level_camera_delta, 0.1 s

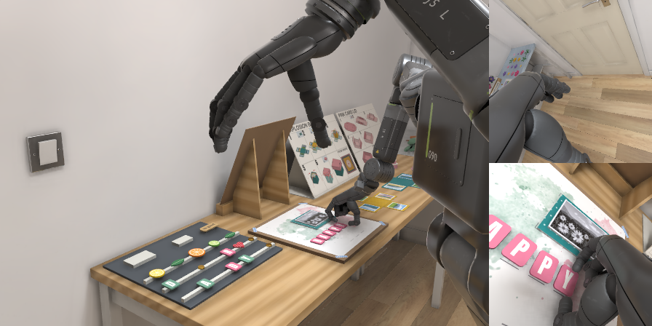R 321 591 1386, 2 100 -2, -80 3 60, 23, tips 16 20 107, 17 72 108, 6 45 63, -10 42 56, -22 41 51. L 32 113 517, 0 100 0, 100 0 5, 96, tips 15 12 123, 21 -106 124, 4 -106 125, -13 -107 122, -28 -104 102. Base. Camera 609, 0 27 96, 100 0 0

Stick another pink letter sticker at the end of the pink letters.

R518502486496500495507t499495501i499507500m500498507r500498506l500498505 L500500499 B500500500
